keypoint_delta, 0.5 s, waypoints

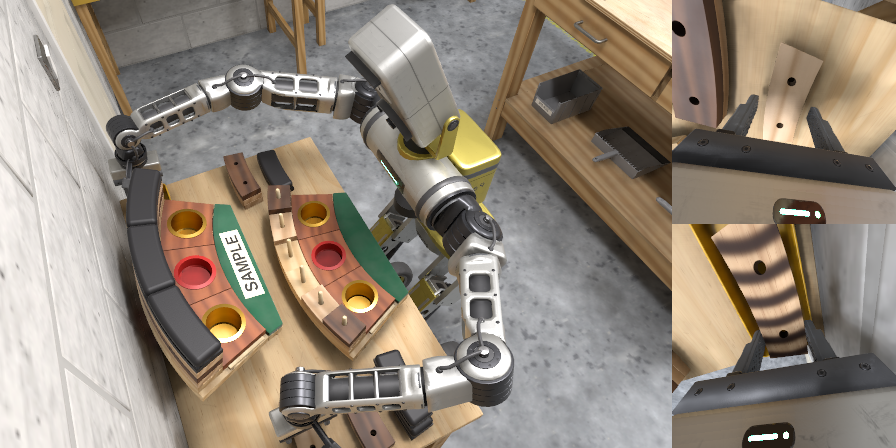R -488 984 799, -8 100 -4, -93 -9 -36, 54. L -61 1009 242, 0 100 0, -91 0 -42, 69. Base. Camera 1052, 0 81 58, 100 0 0

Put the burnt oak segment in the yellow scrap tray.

R501516503492499495510501503 L497510504500499501500499500 B500500500
